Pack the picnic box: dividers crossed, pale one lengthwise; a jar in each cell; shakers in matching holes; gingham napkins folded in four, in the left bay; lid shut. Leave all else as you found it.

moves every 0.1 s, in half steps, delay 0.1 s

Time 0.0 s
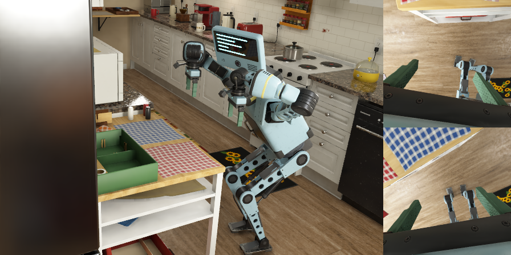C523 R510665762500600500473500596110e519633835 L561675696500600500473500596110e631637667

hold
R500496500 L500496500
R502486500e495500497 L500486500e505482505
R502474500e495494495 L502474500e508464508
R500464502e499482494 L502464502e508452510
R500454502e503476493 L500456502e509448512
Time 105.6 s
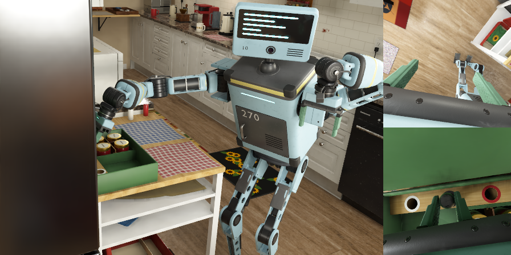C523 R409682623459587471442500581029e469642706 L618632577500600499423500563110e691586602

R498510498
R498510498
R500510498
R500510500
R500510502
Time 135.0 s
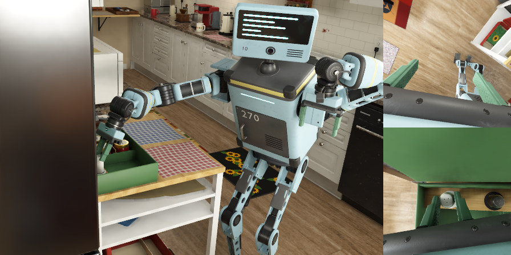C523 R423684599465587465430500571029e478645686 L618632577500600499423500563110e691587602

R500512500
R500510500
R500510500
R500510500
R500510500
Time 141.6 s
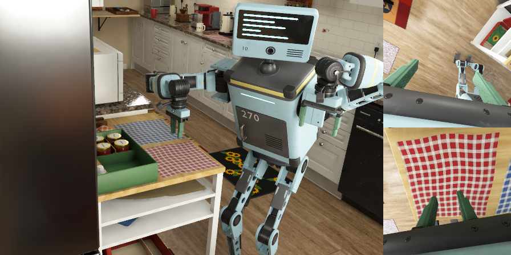C523 R495681660500600500437500578039e465644729 L618632577500600499423500563110e691587602

R508500488 B500496495
R511500483500498500500 B499494494
R516500478500496500500 B499493492
R517500476500496500500 B499492491
R518500471500496500500 B499491490
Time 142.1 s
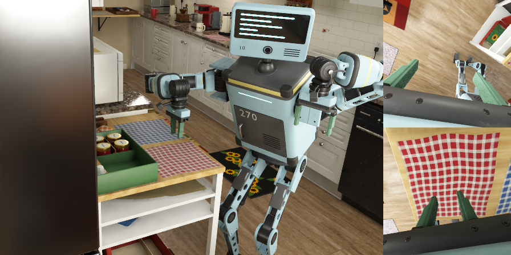C523 R495681660500600500437500578039e464644728 L613632579500600499424500565110e687587602

R521500467500496500500 B499490489
R525500464500494500500 B499489487
R526500461500494500500 B499487486
R528500459498494500500 B499486485
R530500459498494500500 B499486484
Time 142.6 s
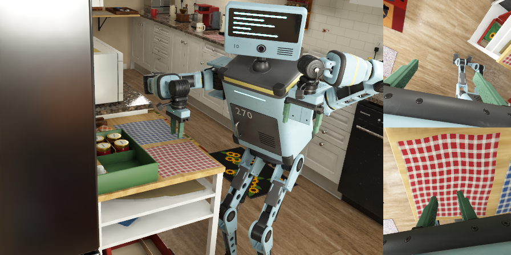C523 R495681660500600500437500578039e462645727 L603632583500600499427500569110e678587603

R533500456500494500500 B498486483
R534500452500492500500 B498485483
R534500452500492500500 B498484482
R534500452500492500500 B499484482
R534500450500492500500 B499483482
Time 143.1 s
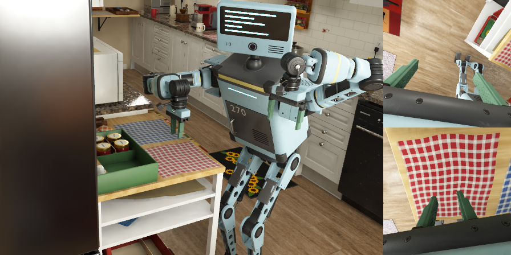C523 R495681660499600500437499578039e462645727 L589632590500600499432501573110e666587604

R536500447498492500500 B498483481
R536500449498494500500 B498484481
R536498451500494498500 B498484482
R536500449500492498500 B498484482
R534500452500492500500 B498484482
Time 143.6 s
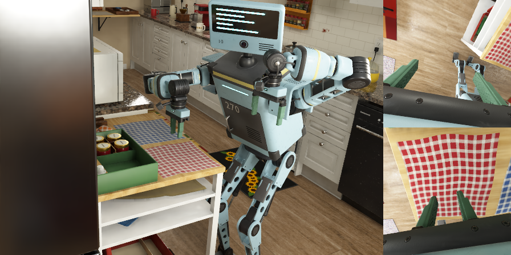C523 R495681660500600500437500578039e463644728 L575632598500600499437501578110e653587607

R533500454498494500500 B499484483
R533500456498494500500 B499485484
R529500457500494500500 B499486484
R529500457500494500500 B498487485
R528500461500494500500 B498488486
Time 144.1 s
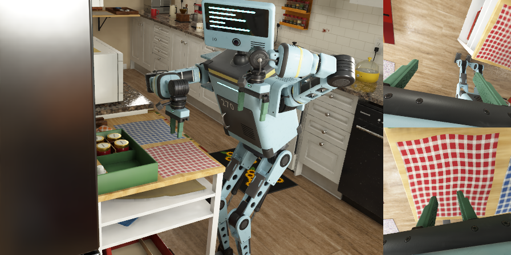C523 R495681660500600500437500578039e465643729 L563632605500600499442501581110e640587610

R525500466500494500500 B499489487
R522500469498496500500 B499489488
R518500471498496500500 B499490490
R517500476500496500500 B499492491
R516500480500496500500 B500494492
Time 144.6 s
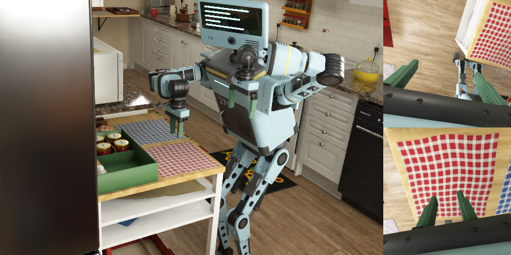C523 R495681660500600500437500578039e468642731 L554632612500600499446501584110e632587613

R513500483 B500495494
R507500486500498500500 B500496495
R504500491 B500497497
hold
R502500498
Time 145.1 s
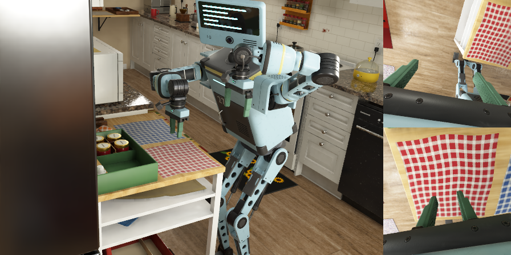C523 R495681660500600500437500578039e470641732 L551632615500600499448501585110e628587614

hold
hold
hold
hold
hold
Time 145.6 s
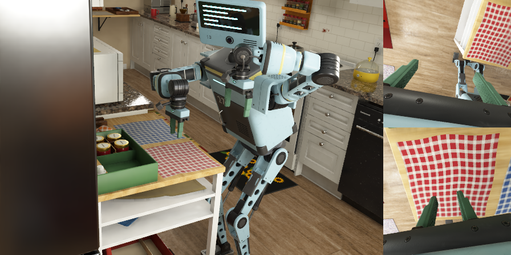C523 R495681660500600500437500578039e470641732 L551632615500600499448500585110e628587614

L501500496500498502500
L504502491501496504500
L509502484503494503500
L511504477503492505500e518516498
L512504473504490507500e524520497
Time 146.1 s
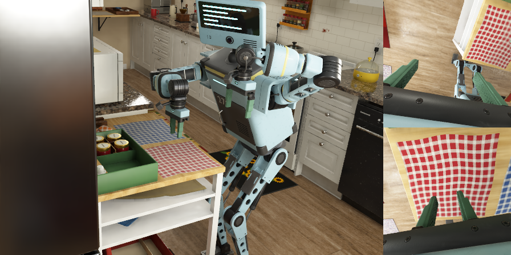C523 R495681660500600500437500578039e470641732 L552632612498600501445498583110e630589613

L514508468504488509500e527530492
L517512464505488511500e531538491
L516516460507486513500e533544491
L516520460509486512500e530550487
L514526460509486512500e528556486
